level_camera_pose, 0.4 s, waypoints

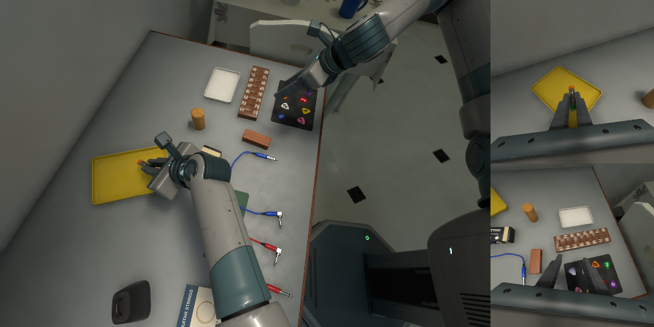R 162 512 490, -40 87 28, 56 -1 83, 50. L -204 577 252, -65 68 34, 46 0 89, 15. Camera 1388, 8 90 42, 100 -9 0
R541628373460587528556499583050 L449644313435568534546500589015

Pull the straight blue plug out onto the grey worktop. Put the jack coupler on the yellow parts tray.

L437651312434567534546500589000
